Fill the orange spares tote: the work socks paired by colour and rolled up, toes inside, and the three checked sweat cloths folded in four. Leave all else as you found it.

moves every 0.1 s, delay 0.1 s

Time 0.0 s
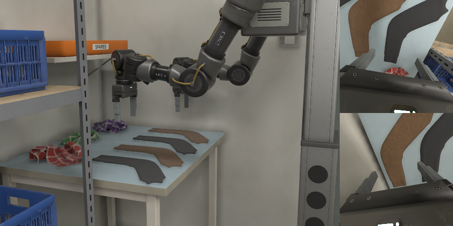C510 R511579725500600500462500407110e575531688 L455566609500600500462500408110e519527572

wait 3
Le500502495
L504500502500499500460
L513501507500496500460
L525502515500492500463
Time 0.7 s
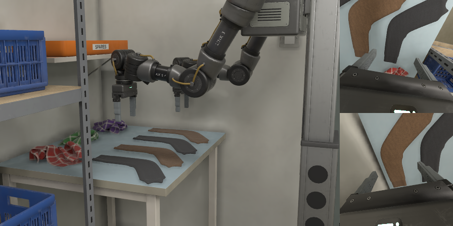C510 R511579725500600500462500407110e575531688 L456566610500600500463500407089e520528571

L538503522500488500500
L546503528500485500500e524511496
L549504529500484500500e521511492
L549505529500484500500e516509491
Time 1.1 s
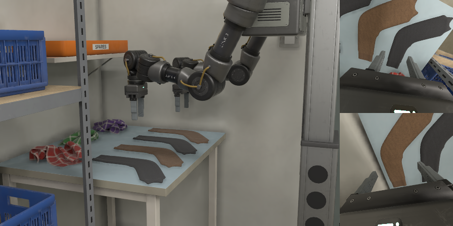C510 R511579725500600500462500407110e575531688 L470568619500600500479500402060e529532570

L548505529501485500500e512506494
L548504529501485500500e509503497
L548504528500484499500e506501501
L541504524500487499500e503500503
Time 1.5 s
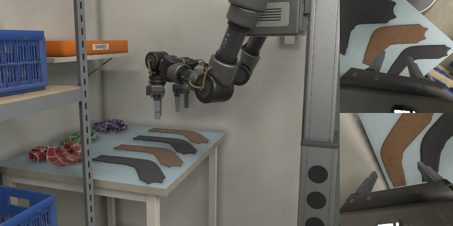C510 R511578725500600500462500407110e575531688 L487569629499600500497500400060e532533568

L523502514500492499500
hold
hold
L500500499
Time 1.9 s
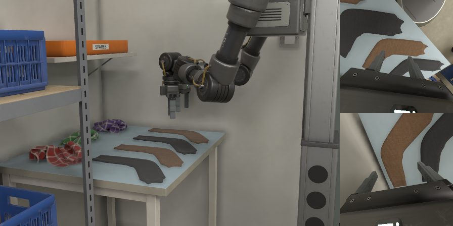C510 R511579725500600500462500407110e575531688 L498570635500600500510500400060e533533569

hold
hold
L509504496
L519509492500498500500
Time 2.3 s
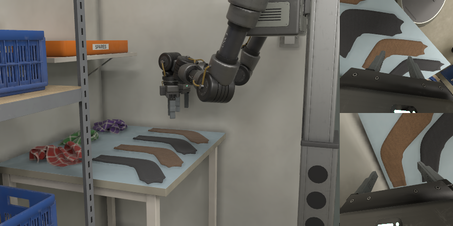C510 R511579725500600500462500407110e575531688 L498570635500600500510500400060e534533569

L533516486500497501500
L542520482500496501500
L547523479500496500500
L548523479500495500500
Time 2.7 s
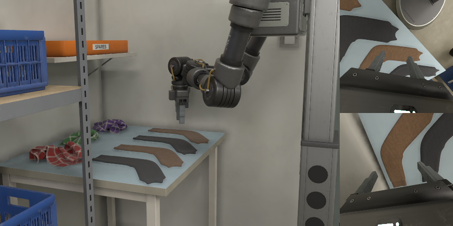C510 R511579725500600500462500407110e575531688 L511577629499600500514500401060e541538558

L548523480500495500500
L549523480500495500500
L548523480500496499500
L546522480500496499500
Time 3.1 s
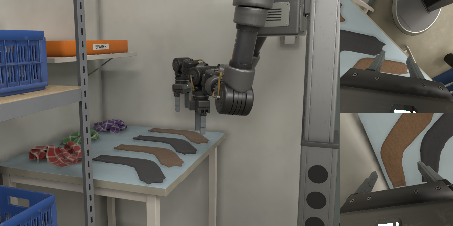C510 R511579725500600500462500407110e575531688 L530586621499600500520500402060e548541546

L539518483500496500500
L530514487500497500500
L516507494
L506503498
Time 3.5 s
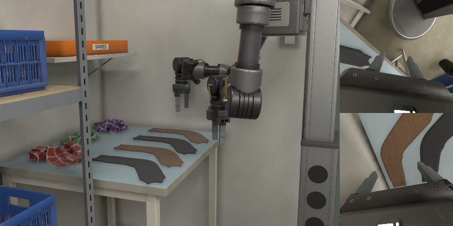C510 R511578725500600500462500407110e575531688 L544592615499600500525500403060e551541539

hold
hold
hold
R501502500502501500500
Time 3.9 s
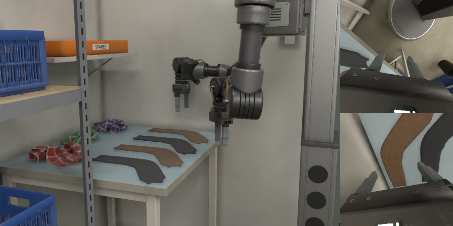C510 R511579725500600500462500407110e575531688 L545593615500600500525500403060e551541539

R501505500504502500500
R501507498503505500500
R500505494501508500500
R500504490500512500500e504504493
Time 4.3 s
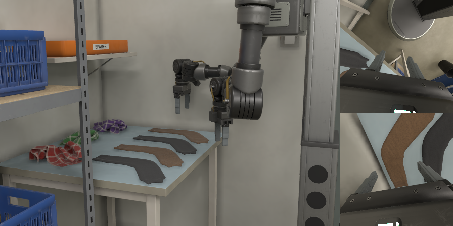C510 R511581724500600503456503410110e576532687 L545593615500600500525500403060e551541539

R500504488500515500500e506505492
R500505486500517500500e506505491
R500505484500519500500e505504491
R499506482500521500500e505504490
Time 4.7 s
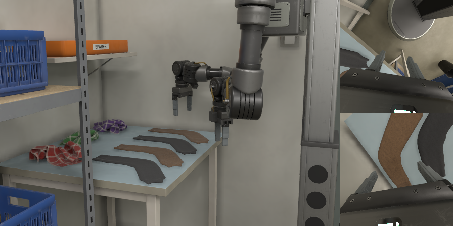C510 R511582719501600503438503422110e578533684 L545593615500600500525500403060e551541539

R500506481500523500500e506504489
R500506480500525501500e506505489
R500506478500526501500e507505489
R501507476500528501500e507505488
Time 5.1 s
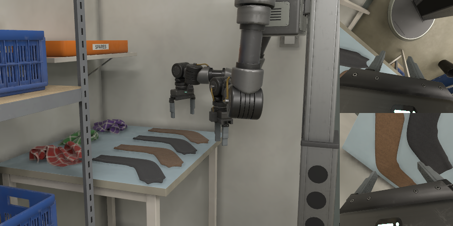C510 R511585711501600503416503446110e580535680 L545593615500600500525500403060e551541539

R501506476500528500500e507505487
R501506476500529501500e507504487
R501506475500529501500e507504487
R501505475500529501500e507504487
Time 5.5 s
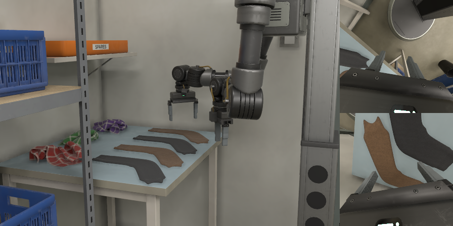C510 R512587702502600503402502482110e583537676 L545593615500600500525500403060e551541539

R502504475499528501500e507504487
R502504476499527501500e507504487
R502504477500526501500e507503488
R502503478500525501500e507503489
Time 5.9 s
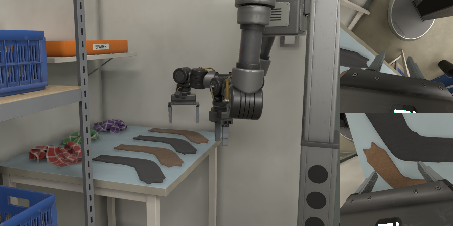C510 R512589692501600502402501518110e586538671 L545593615500600500525500403060e551541539

R502502480499523501500e506502490
R502502482499521501500e505502490
R502502484499518501500e505502491
R501501485500516501500e504502492
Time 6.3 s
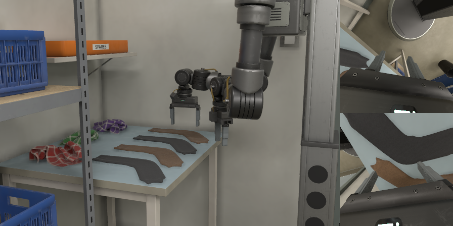C510 R513590685500600501411500546110e588539667 L545593615500600500525500403060e551541539

R501501487500514500500
R501501490500511500500
R501501493499508500500
hold
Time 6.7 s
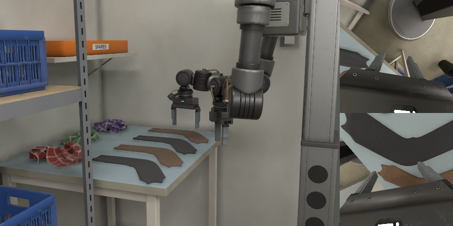C510 R513590681500600500419500559110e589539666 L545593615500600500525500403060e551541539

R500500498500502500500
hold
hold
hold
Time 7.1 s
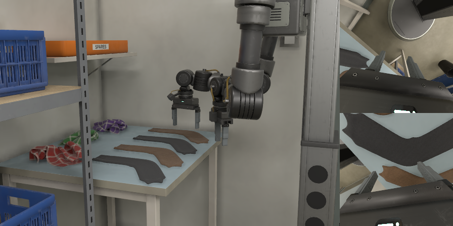C510 R513590680500600500421500561110e590539666 L545593615500600500525500403060e551541539

B503500492
B508500476
R500500501 B513499458
B517499445
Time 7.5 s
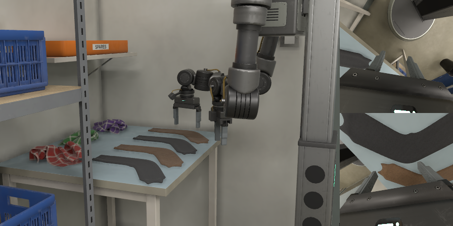C510 R516590685500600501423500564110e590539666 L544593618500600500520500402060e549541541

B519499441
R501501501 B518499444
B514499454
R501499499 B509500472
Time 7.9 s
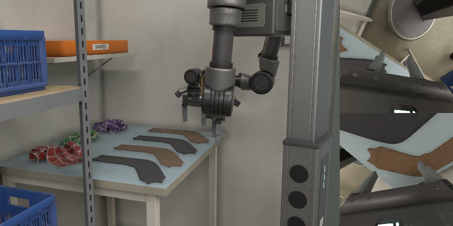C510 R526591703501600500436500577110e597540671 L542593632500600500502500400060e531541557

R500498498 B506500490
R499499498 B513500499
B528500501
B543500501
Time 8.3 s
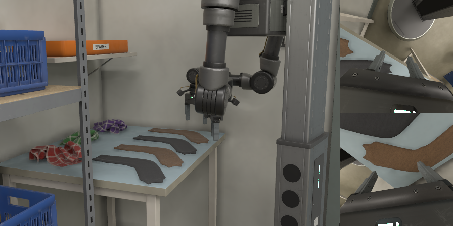C510 R524589706500600501438499578110e593539675 L539592635499600500500500400060e525541562

B551500501
B554500500
B551500500
B540500500
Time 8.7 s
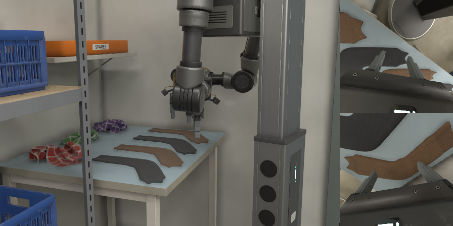C510 R505591721501600500437500578110e575539688 L519593650500600500501500400060e508541574

R503498497500500501500 B524500500
B509500502
B501500510
B499500523
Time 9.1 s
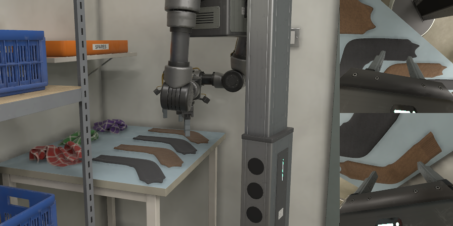C510 R499591724500600500437500577110e570540691 L514593653500600500502500400060e503541578

R499499499 L500500499 B501500537
B502500549
L497501500 B503500559
L499500499500499500500 B503500567
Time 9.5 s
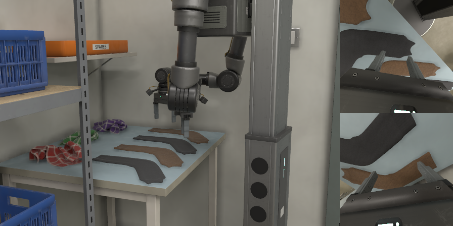C510 R485591714500600500427500568110e559539692 L509593646500600500515500401060e509541570

R501499499 B503500573
B503500577
B503500578
R499500500 L499500500 B503500576
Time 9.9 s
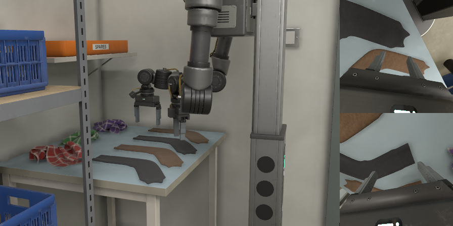C510 R465590695500600500414500550110e542539690 L504593634500600500537500407060e520541560

B503500571
B503500564
B503500556
B502500544
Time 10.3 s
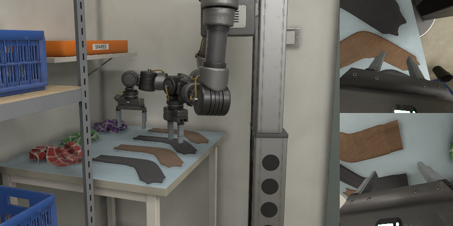C510 R452590677500600500406500534110e530539686 L501593624500600500553500415060e529541554

R501500501 L500500501 B501500533
B501500519
R501500502
L500500501500501500500
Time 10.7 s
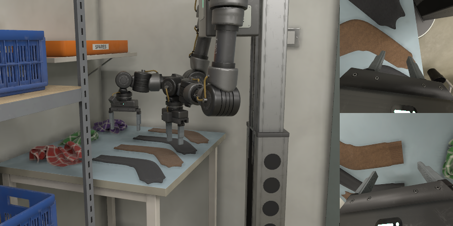C510 R447590668500600500404500526110e523539683 L500593619500600500560500420060e535541552

hold
hold
hold
R504502508499501500460 L503501505500503500496
